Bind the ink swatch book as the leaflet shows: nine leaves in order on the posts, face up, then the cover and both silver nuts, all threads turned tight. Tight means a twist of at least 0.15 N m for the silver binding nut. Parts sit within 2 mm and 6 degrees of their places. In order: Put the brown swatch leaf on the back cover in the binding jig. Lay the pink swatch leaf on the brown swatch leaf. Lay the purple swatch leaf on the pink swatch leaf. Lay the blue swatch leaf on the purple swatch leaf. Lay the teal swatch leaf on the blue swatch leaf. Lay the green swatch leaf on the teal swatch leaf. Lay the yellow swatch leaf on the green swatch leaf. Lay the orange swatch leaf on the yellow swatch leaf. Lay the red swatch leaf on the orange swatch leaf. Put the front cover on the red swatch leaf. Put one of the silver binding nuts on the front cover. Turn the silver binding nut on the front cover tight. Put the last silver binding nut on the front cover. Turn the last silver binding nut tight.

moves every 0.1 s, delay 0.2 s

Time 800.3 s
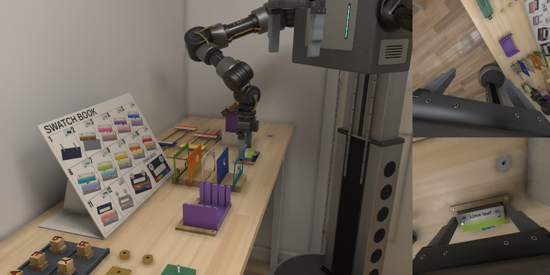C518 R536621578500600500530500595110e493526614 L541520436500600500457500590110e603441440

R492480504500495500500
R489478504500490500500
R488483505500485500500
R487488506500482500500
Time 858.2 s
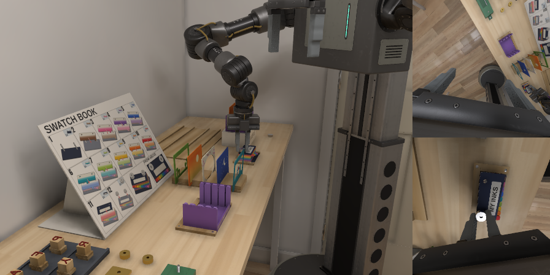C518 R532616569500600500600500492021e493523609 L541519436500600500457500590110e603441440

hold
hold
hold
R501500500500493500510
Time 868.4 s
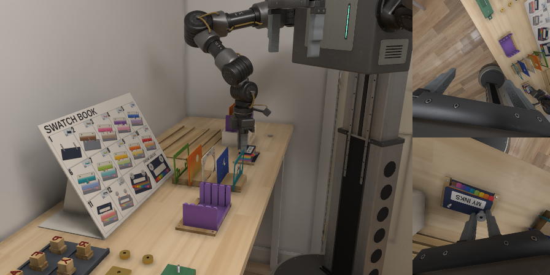C518 R532617570500600500525500403022e492512601 L541519436500600500457500590110e603441440

R500500500500500500495
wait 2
R500500500500508500500
R500500500500519500500
R500500500500538500500e500502502
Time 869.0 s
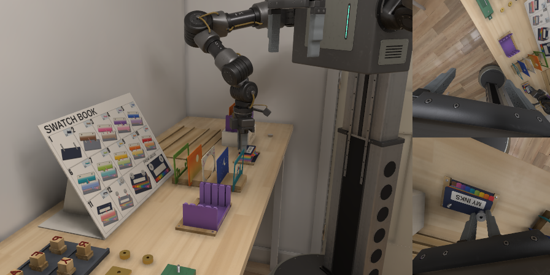C518 R532617570500600500524500403021e492512601 L541519436500600500457500590110e603441440

R500500499500553500500
R501500499500561500500
R501500499500563500500
R500500500500563500500e500507506
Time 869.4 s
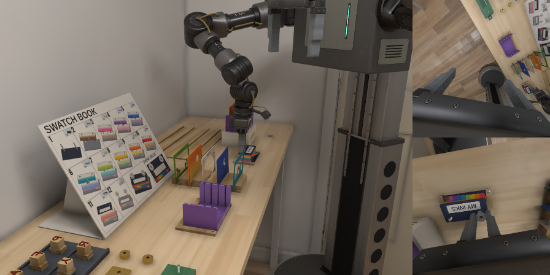C518 R532617570500600500467500406021e492513602 L541519436500600500457500590110e603441440

R500500500500564500500
R500500500500563501500
R500500500500563501500
R500500500500563500500e501506505
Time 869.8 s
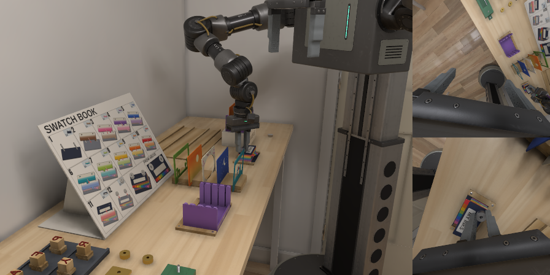C518 R532617570500600500410501456021e492516605 L541520436500600500456500590110e603441440

R500500499500563500500
R500500499500563500500
R500500499500563500500
R500500500500563500500e501506504
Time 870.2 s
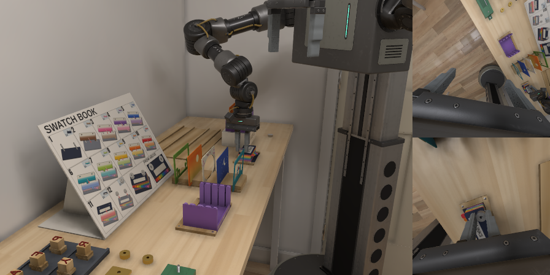C518 R532617570500600500409500542021e493519607 L541519436500600500457500590110e603441440

R500500500500564500500
R500500500500564500500
R500500500500564500500
R500500500501564500500e502505501
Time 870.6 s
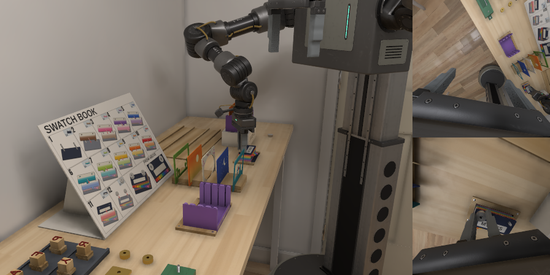C518 R532617570500600500476500597021e493522609 L541520436500600500457500590110e603441440

R500500499501563500500e500496495
R500500500501562500500e499494495
R500500500500563500500
R500500500500563500500e501504503
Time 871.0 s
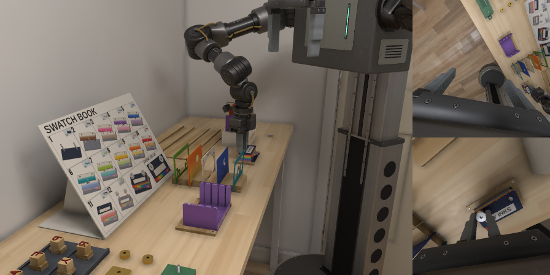C518 R532617570500600500569500573021e493524610 L541519436500600500457500590110e603441440

R500500500500564500500e501502500
R500500500500563500500e499494496
R500500500500559500500
R500500500500539500500
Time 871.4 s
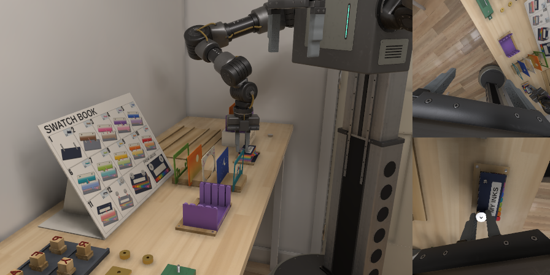C518 R532617570500600500600500492021e493524610 L541519436500600500457500590110e603441440

hold
R500500500500503500500
hold
hold
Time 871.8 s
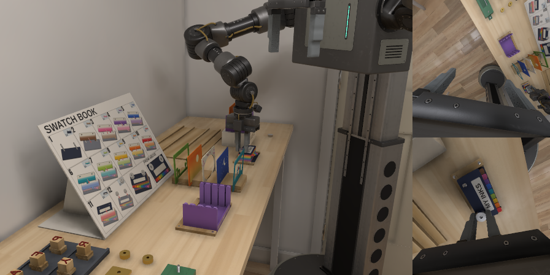C518 R532617570500600500586500449021e493524610 L541519436500600500457500590110e603441440

hold
R500500500500493500510
R500500500500483500500
R500500500500465500500e499494496
R500500500500448500500
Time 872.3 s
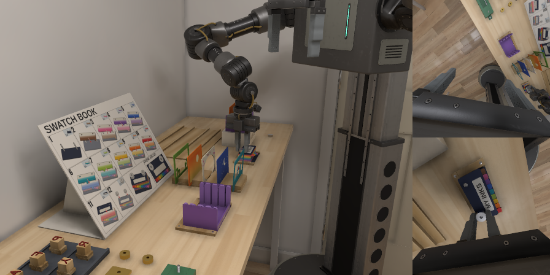C518 R532617570500600500589500454021e493523610 L541519436500600500457500590110e603441440

R500500500500439500500
R500500500500436500500e499493494
R500500500500436500500
R500500500500437500500
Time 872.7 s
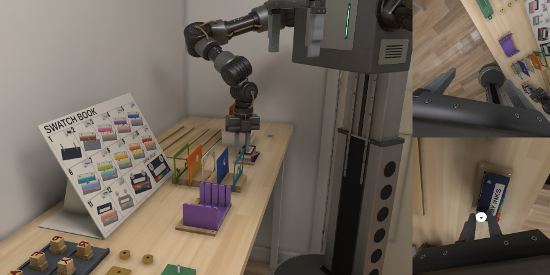C518 R532617570500600500597500524030e493521608 L541520436500600500457500590110e603441440

R501500500500436500500e499492494
R501500500500436500500
R500499500500436500500
R500499500500437500500e499492495
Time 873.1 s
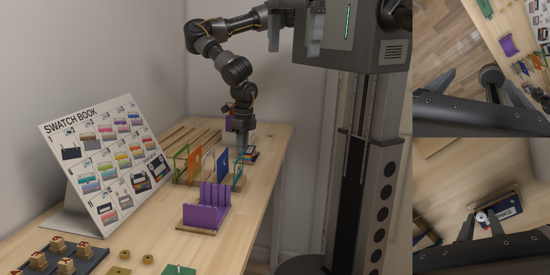C518 R532617569500600500541500591031e493519606 L541519436500600500456500590110e603441440

R500500500500437500500
R500500500500437500500
R500500500500437500500e500491493
R500500501500436500500e500497498
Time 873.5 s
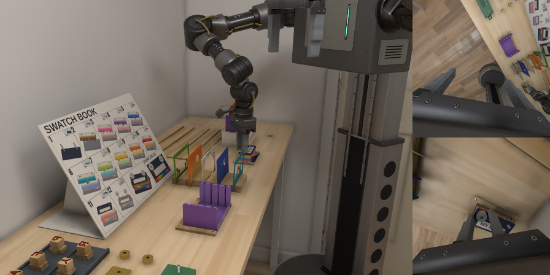C518 R532617569500600500455500589031e492515603 L541520436500600500457500590110e603441440

R500500500500436500500e500502502
R500500500500437499500
R500499500500437499500
R500500500500437500500e499500501
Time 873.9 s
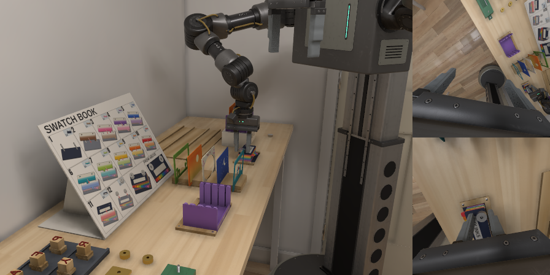C518 R532617569500600500402500520031e492514602 L541519436500600500456500590110e603441440

R500500500500436500500
R500500500500436500500
R500500500500437500500
R500500501500437500500e499502503
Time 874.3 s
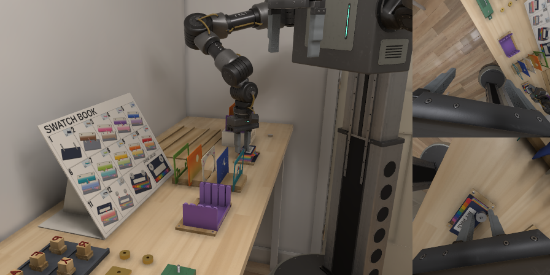C518 R532617569500600500423500436031e492514602 L541520436500600500457500590110e603441440

R500500500500439499500e499506507
R500500500500444499495
R500500500500462500500
R501500500500481500495
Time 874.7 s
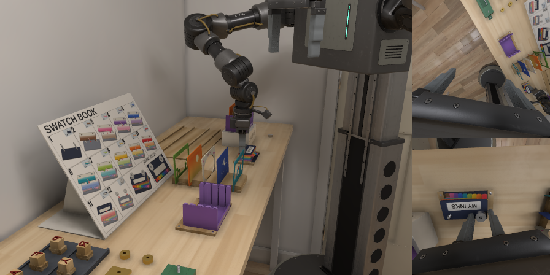C518 R532617569500600500499500400031e492514603 L541520436500600500456500590110e603441440

R501500500500494500500
R500499500500499500495
hold
R500500500500500500495
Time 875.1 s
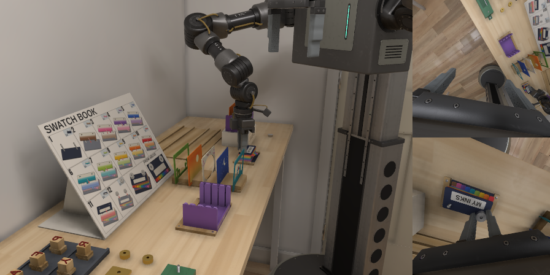C518 R532617570500600501525500403022e492514602 L541519436500600500457500590110e603441440

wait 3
R500500499500509500500
R500500499500519500500
R500500500499536500500
R501500500499551500505
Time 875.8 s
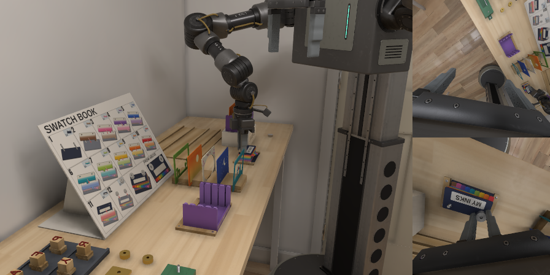C518 R532617570500600501524500403022e492514602 L541519436500600500457500590110e603441440

R501500500500560500500
R500500499500561500500e501505503
R500500499500562501500
R500500499500562501505
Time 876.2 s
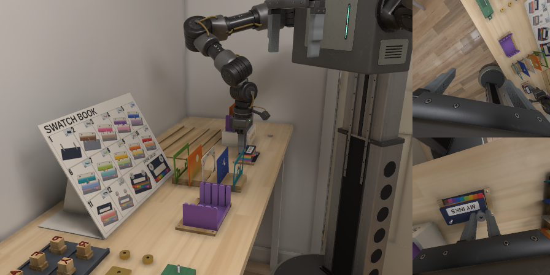C518 R532617570500600500458500409021e492517605 L541519436500600500457500590110e603441440

R500500499500561500500
R500500499500561500500
R500500499500562500500e500506506
R500500499500562501500
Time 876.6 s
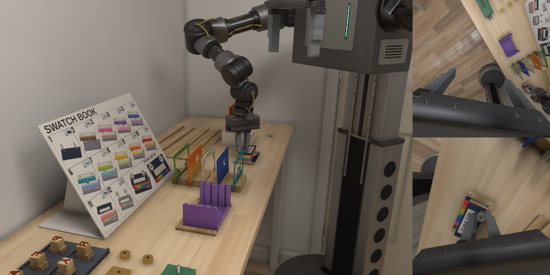C518 R532617570500600500404500473021e493519606 L541519436500600500457500590110e603441440

R499500499500561501500
R499500499500561501500
R499500500500562500500e501505505
R499500500500562501500
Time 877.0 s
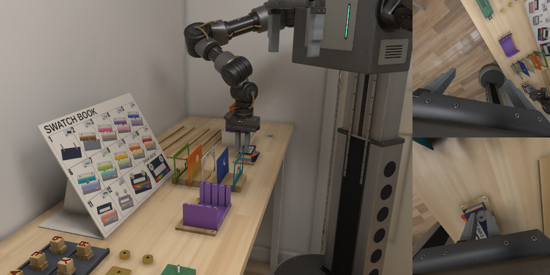C518 R532617570500600501417500556021e493522608 L541519436500600500457500590110e603441440

R499500500500561501500e500502502
R500500499500562501500e499496497
R500500500500562500500
R500500500500560500500e500501501
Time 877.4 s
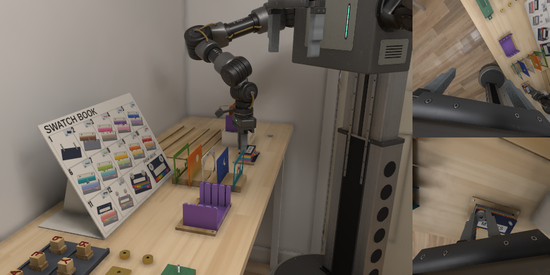C518 R532617570500600500489500599021e493524610 L541519436500600500456500590110e603441440

R500500500500553500500
R500500499500544500500
R499500499500536500500
R499500499500528500500e499496498
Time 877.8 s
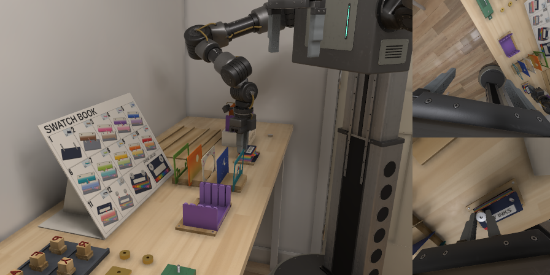C518 R532617570500600500565500576021e493524610 L541520436500600500456500590110e603441440

R499500499500516500505
hold
hold
hold
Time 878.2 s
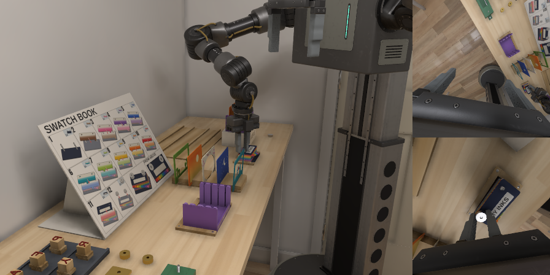C518 R532617570501600500589499546022e493524610 L541519436500600500457500590110e603441440

hold
hold
R499500499500501501516
hold
hold
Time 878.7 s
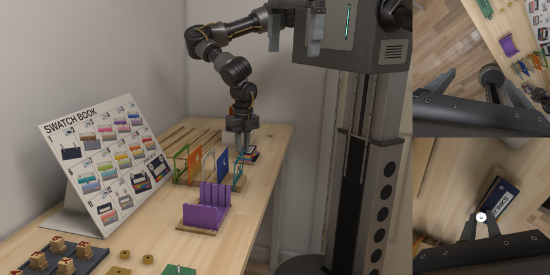C518 R532617570501600500589499545022e493524610 L541519436500600500457500590110e603441440

hold
R503494504500499500500
R506485510500498500500e495487503
R510479520500494500500e493477503
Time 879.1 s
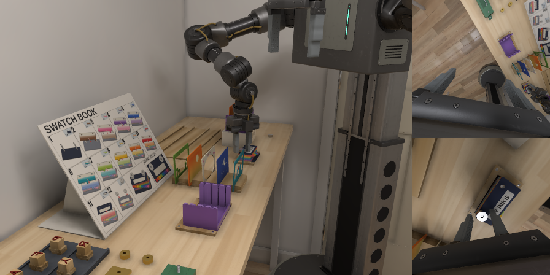C518 R532617570500600500590500544038e493524609 L541520436500600500456500590110e603441440

R515479531500489500500e493477507
R516484534500488500500e495486511
R513489527500490499500
R508494517500494499500
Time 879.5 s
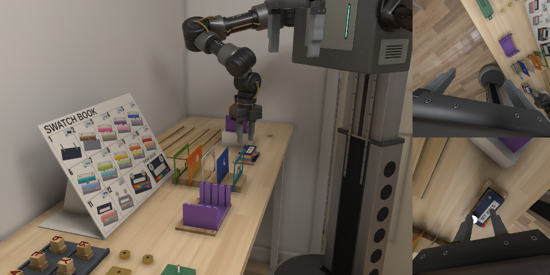C518 R536609579500600500585500553038e491517611 L541520436500600500457500590110e603441440

R503498507500497500500
hold
hold
hold
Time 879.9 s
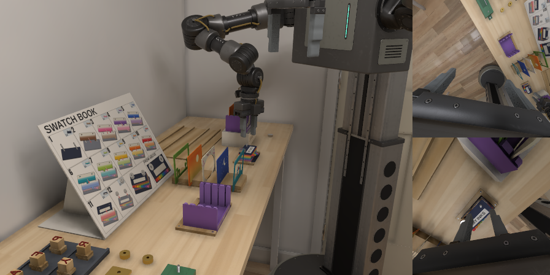C518 R539607585500600499580500559038e490515614 L541519436500600500457500590110e603441440

hold
R500495501e500494498 L500494501e500495500
R500486500e500486498 L500486500e500486500
R500479500e500479499 L500479500e500479500
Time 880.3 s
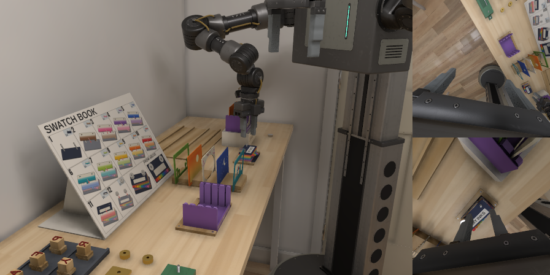C518 R539607585500600500580500559038e491515614 L541520436500600500457500590110e603441440

R501477500e500478500 L501478500e500477500
R501481500e500482500 L501481501e500481499
R500489500 L500489500e500489499
hold
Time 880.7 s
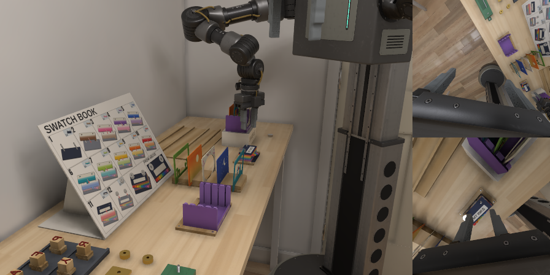C518 R539599585500600500580500560038e490508614 L541511436500600500457500590110e603434440

hold
R500500500
hold
L501499501
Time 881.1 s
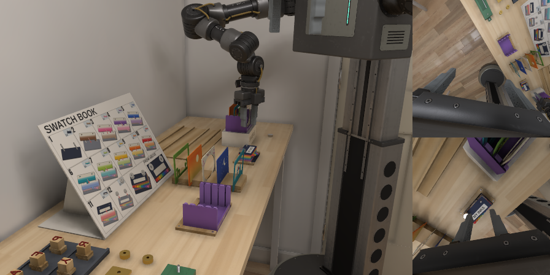C518 R539597585500600500580500559038e491505614 L541510436500600500457500590110e603431440

B498500502
B491500514
B479499532
L505499499 B468499550
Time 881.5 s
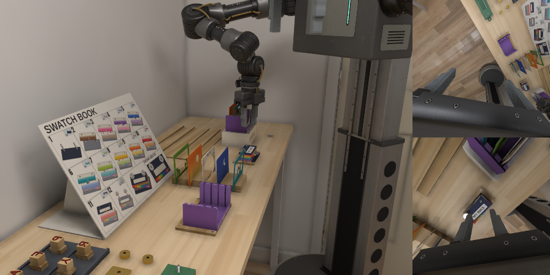C518 R539597585500600500580500560038e491505614 L542510436500600500456500590110e603431440

R506497499 B462498557
B463498555
B470499545
B482500524
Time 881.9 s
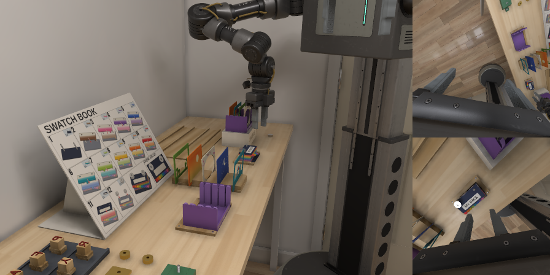C518 R551597579500600500571500571038e497505603 L574510431500600500444500583110e630431444

L489502501
R492503500 L488502500
hold
hold
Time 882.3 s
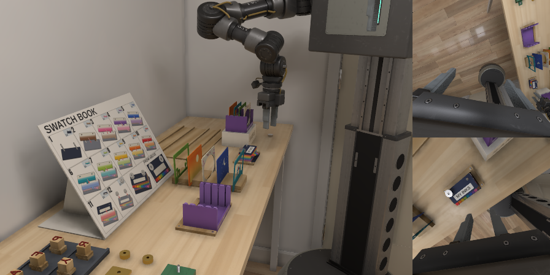C518 R557597577500600500566500575038e503505595 L590509432499600500439500579110e649431448

hold
hold
hold
hold
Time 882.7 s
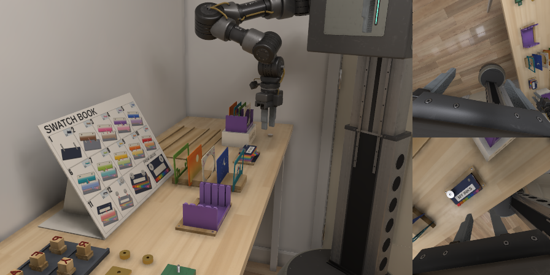C518 R556597577500600500566500575038e502505596 L589509432500600500439500579110e648431448

R498501500
hold
R502500501500498500500
R503504504500491500500
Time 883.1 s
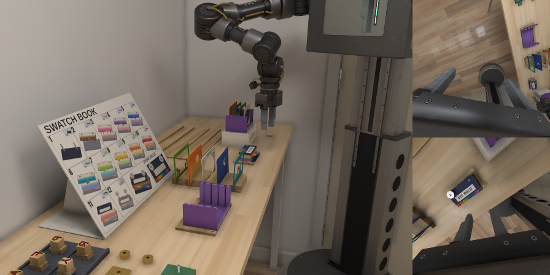C518 R555597577500600500566500575038e502505596 L588510432500600500439500579110e648431448

R504510508500481500500
R506516513500469500500
R508520516500459500500
R509522519500454500500
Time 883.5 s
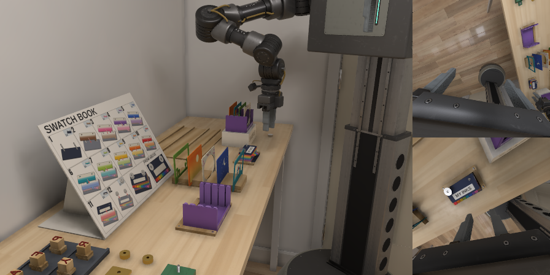C518 R557600579500600500552500586038e502507597 L589509432500600500439500579110e648431448

R510522522500452500500e504525516
R510522527500452500500e504525522
R510521533500452500500e503525530
R509519543500453500500e503525546
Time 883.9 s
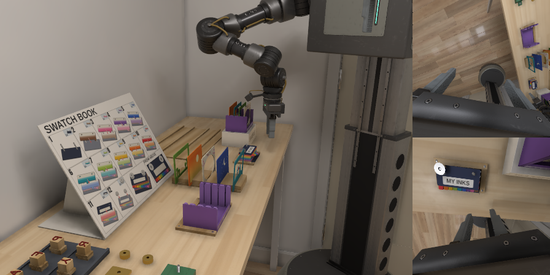C518 R560609588500600500490500599038e504518602 L588509432500600500439500579110e648431448

R509516551499454500500e504522562
R509512555499460500500
R511509554499467499500e515511589
R511505550500477499500e523506600
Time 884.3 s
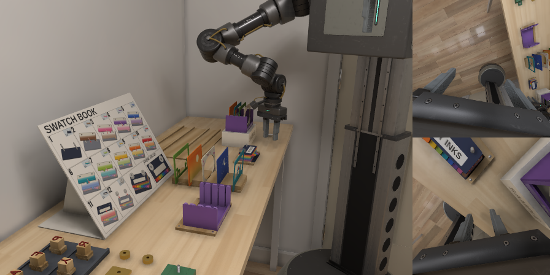C518 R563615603500600500437500578038e505528619 L588510432500600500439500579110e648431448

R511503549500485500500e532496604
R511502547499490500500e539482601
R510501545499492500500e541472591
R507500541499493500500e539470573
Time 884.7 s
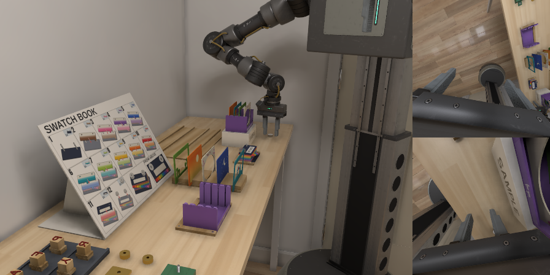C518 R568619627500600501413500550038e513530658 L588509432500600500439500579110e648431448

R504500531499494501500e529475548
R503500520499495501500
R501500509
hold
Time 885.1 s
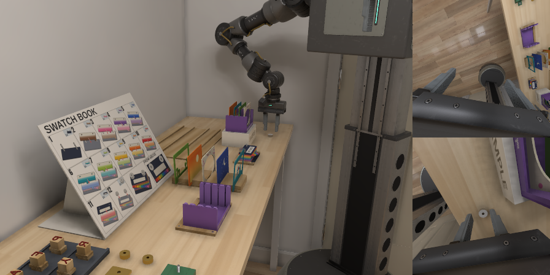C518 R570619643500600501409500541038e526520687 L589509432500600500439500579110e648431448

hold
hold
hold
hold
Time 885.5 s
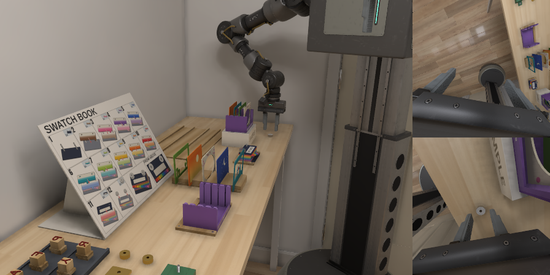C518 R570619644500600500408500540038e528518690 L588510432500600500439500579110e648431448

R500507499
R500514498500500500495
R500516499
R500513500500500500495
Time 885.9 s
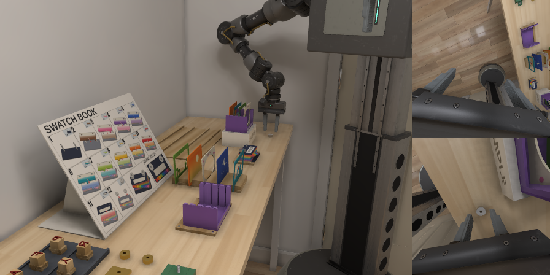C518 R570621644500600500408500540038e528519690 L588509432500600500439500579110e648431448

R501509500500500500495
hold
R500501500500500500495
hold
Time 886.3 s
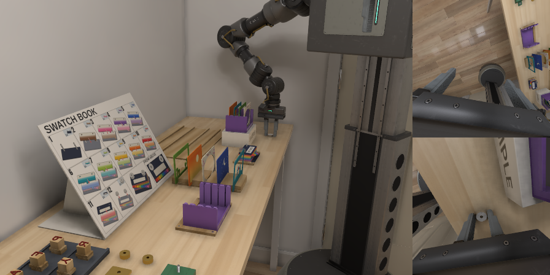C518 R570626644500600500408500540028e529522688 L588509432500600500439500579110e648431448

R500500500500500500495
R500500500
R500500500500500500495
R500494497
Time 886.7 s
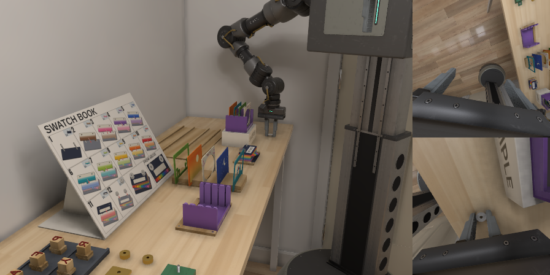C518 R570626643500600500408500540022e529523688 L588509432500600500439500579110e648431448

R499485491
R497481482500493500500
R494485473500480499500
R491491463500469499500
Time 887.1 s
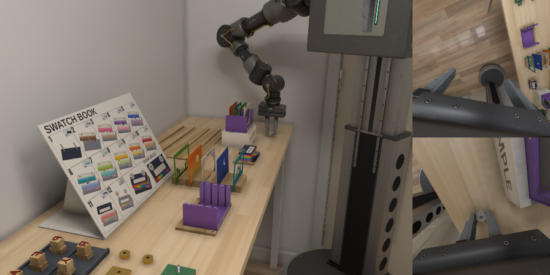C518 R570622641500600500408500539022e528522688 L588509432500600500439500579110e648431448

R487493456500462500500e459525421
R483493452501458500500
R480492453501456501500
R479490455501454501500
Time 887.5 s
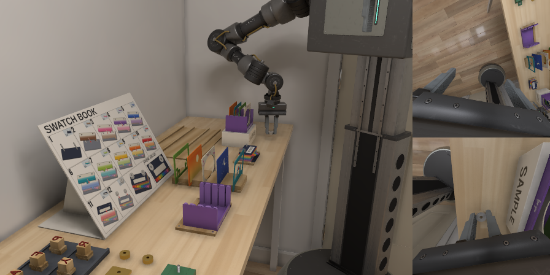C518 R567618625501600498400500496022e517528670 L588509432500600500439500579110e648431448

R481487458501454501500
R480486461501455500500e480479443
R477486465500455500500e483471458
R473487468500456500500
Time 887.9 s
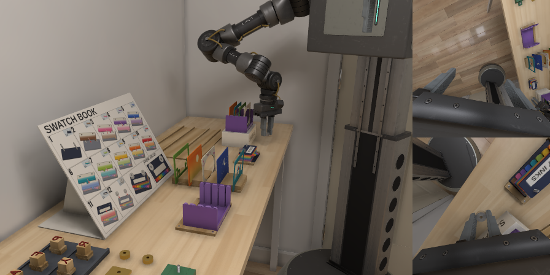C518 R559613607500600500423500437022e507529638 L588509432500600500439500579110e648431448

R469487470500456500500
R468489473500460500500
R470492479500467500500
R474496484500476500500
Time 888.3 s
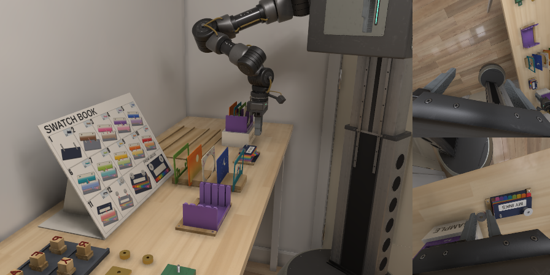C518 R548608594500600500474500403022e501518626 L588510432500600500439500579110e648431448

R479501489499487500500
R485503493499494500500
R493502497
hold
